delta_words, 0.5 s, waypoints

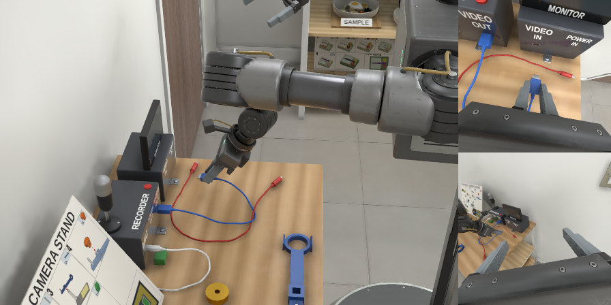R 62 728 1616, -82 38 -43, -51 -15 85, 110. L -72 986 1251, -56 82 10, 17 0 98, 20. Camera 1042, -1 59 81, 100 2 0

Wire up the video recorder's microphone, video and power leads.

R right 0 tipaway 0 L left 60 down 6 near 2 ccw 4 close 19
